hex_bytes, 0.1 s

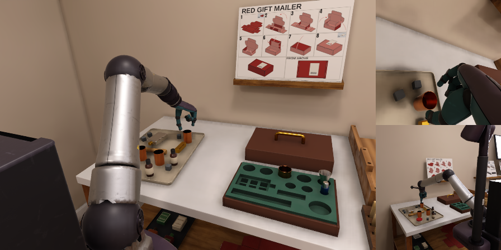R -34 433 1028, 0 100 0, 83 0 55, 34, tips 15 13 125, 15 81 125, 7 43 74, -10 40 66, -22 39 59. Base. Camera 521, -3 39 92, 100 7 0

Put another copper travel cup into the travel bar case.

7FB7FE81F800800800A5A800800800800800800800800800800800800800800800800800800
